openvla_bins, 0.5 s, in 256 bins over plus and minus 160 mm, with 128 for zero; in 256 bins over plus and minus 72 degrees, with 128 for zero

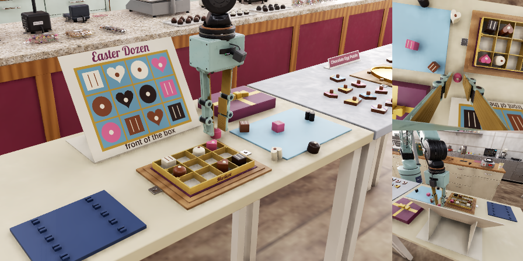R 54 -18 1132, 1 91 42, -79 27 -56, 37. Base. Camera 503, 0 -91 -42

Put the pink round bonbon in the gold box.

128 119 122 128 128 128 41 128 128 128
